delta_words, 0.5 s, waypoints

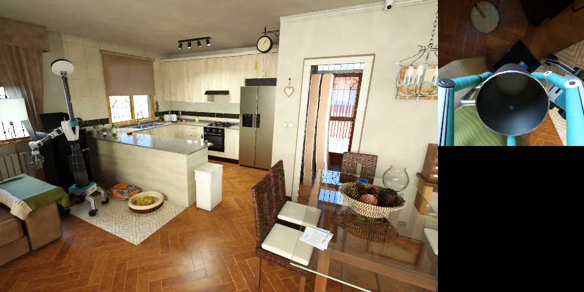R -2567 1014 2922, 0 100 0, 100 0 8, 87, tips 0 -48 199, 42 27 199, -44 27 199. Base. Camera 1762, 0 25 97, 100 0 0

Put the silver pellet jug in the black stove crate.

R left 1 away 2 tipaway 0 close 15t498530495i461480490m544474488 B491523466
